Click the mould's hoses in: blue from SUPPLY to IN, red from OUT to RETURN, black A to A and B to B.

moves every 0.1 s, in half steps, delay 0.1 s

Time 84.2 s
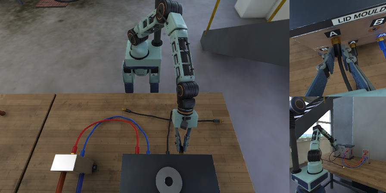C558 R538669287499579439400499500019e524582409

R502494461488506500500
R501496477493504500500
R500498488496498499500
R499500497498498499500
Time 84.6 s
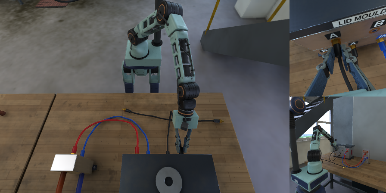C558 R538669286499579439400499501019e524582409

R499502504
R498502506500498500500
hold
hold
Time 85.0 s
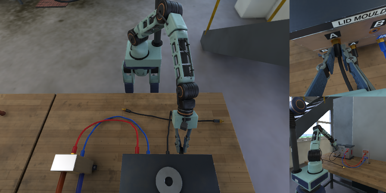C558 R538669286500579438400500500019e524581409

R499502502500500500517
R500500500
R498500499
R498498499
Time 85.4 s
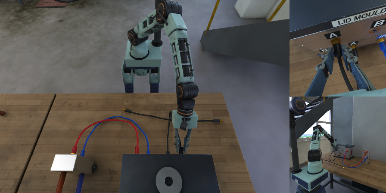C558 R538669286500579438400500500033e524581409

R499488504
R501474513
R503448525500498500500
R507426538500496500500
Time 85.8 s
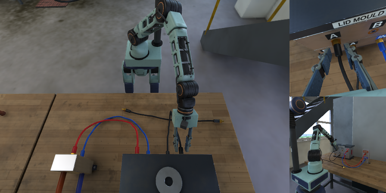C558 R538665288500579438400500500036e522578413

R510410547500486500500
R515412550500474500500
R521414552498466499500
R532418557498462499500
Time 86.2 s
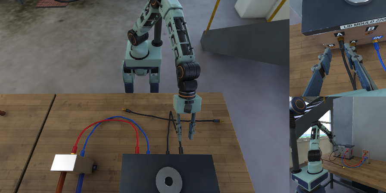C558 R541646298509578438401500486036e512566424

R546426561500462500500
R559438560500462500500
R574462558501462498500
R583484556499464497500
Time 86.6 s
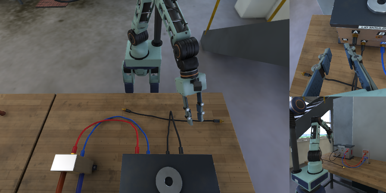C558 R552631311526577442409499458036e503560433

R589506551498462499500
R591524543498462499500
R590540537499462497500
R588550533499462497500
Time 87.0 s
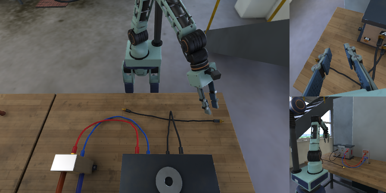C558 R572633322542576451425499434036e503561431

R580560531499462497500
R576568530499462497500e516524453
R565576525501464496500
R560584525501462496500
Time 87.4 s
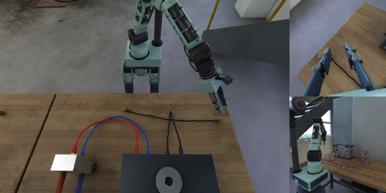C558 R589647329555576464446499416036e506566421

R547590519499462497500
R540594516499462497500
R532596513499462497500
R526600512501462496500
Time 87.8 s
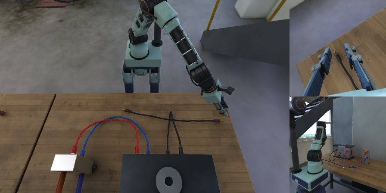C558 R599667333564575481472500404036e506577404

R516598508501468496500
R508590505499476497500
R506574506498486499500
R502560504500494500500
